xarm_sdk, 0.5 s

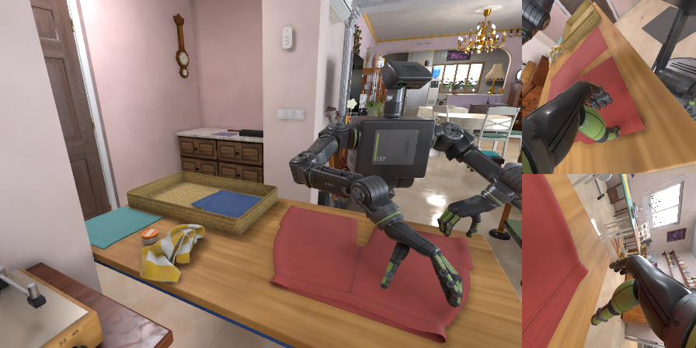R 703 -163 902, 50 -13 -86, 38 92 8, 96, tips 15 -12 123, 21 106 124, 4 106 125, -13 107 122, -28 104 102. L 363 126 852, -1 0 -100, 29 96 0, 50, tips 15 -15 124, 21 -79 126, 4 -80 125, -12 -80 122, -27 -82 109. Base. Camera 1159 -437 1295, -95 -9 -31, -9 100 -1
right.set_servo_cartesian([702.9, -163.1, 902.2, 174.5, 30.6, 154.9])
right.set_gripper_position(850)
right.move_thumb(15.0, -12.1, 123.1)
right.move_index(21.1, 105.7, 124.2)
right.move_middle(4.0, 106.4, 125.3)
right.move_ring(-12.5, 106.7, 121.6)
right.move_little(-28.2, 104.4, 102.2)
left.set_servo_cartesian([363.5, 126.3, 852.0, 179.9, -0.3, 163.3])
left.set_gripper_position(439)
left.move_thumb(14.5, -14.6, 124.1)
left.move_index(21.0, -78.7, 125.6)
left.move_middle(4.1, -79.6, 125.3)
left.move_ring(-12.4, -80.0, 121.6)
left.move_little(-27.2, -82.3, 109.1)
base.move(0.0, 0.0, 0.0)

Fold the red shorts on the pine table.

right.set_servo_cartesian([685.8, -141.6, 900.3, 179.4, 19.8, 153.4])
right.move_thumb(14.9, -12.0, 123.1)
right.move_index(21.1, 105.6, 124.2)
right.move_middle(3.9, 106.3, 125.3)
right.move_ring(-12.6, 106.7, 121.6)
right.move_little(-28.2, 104.3, 102.2)
left.set_servo_cartesian([363.4, 126.3, 851.8, 179.9, -0.4, 163.3])
left.set_gripper_position(442)
left.move_thumb(14.7, -14.3, 124.1)
left.move_index(21.0, -79.0, 125.7)
left.move_middle(4.1, -79.8, 124.9)
left.move_ring(-12.5, -79.6, 121.6)
left.move_little(-27.1, -82.1, 109.1)
base.move(0.1, 0.0, 0.0)
